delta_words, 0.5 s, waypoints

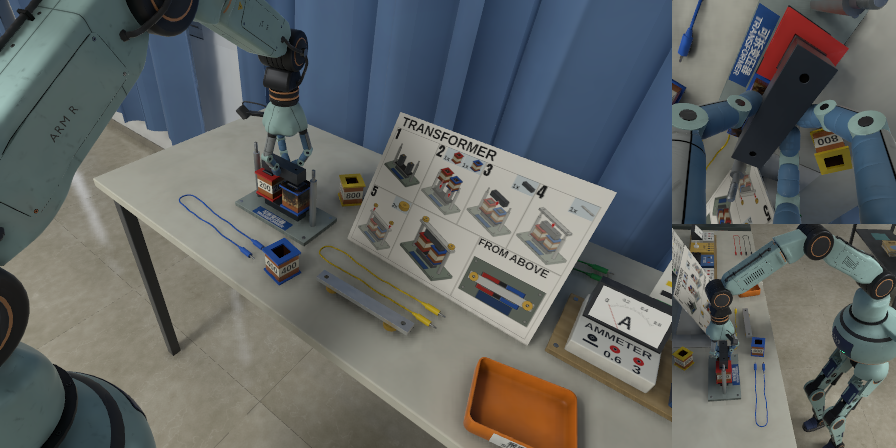R -87 487 797, 0 100 0, 62 0 79, 24, tips 0 -28 147, 11 12 142, -11 12 142. Base. Camera 1423, 3 63 77, 100 -5 0

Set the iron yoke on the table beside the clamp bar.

R left 20 up 40 near 90 tipaway 0 close 17t500523490i489487492m511487492 B500500500
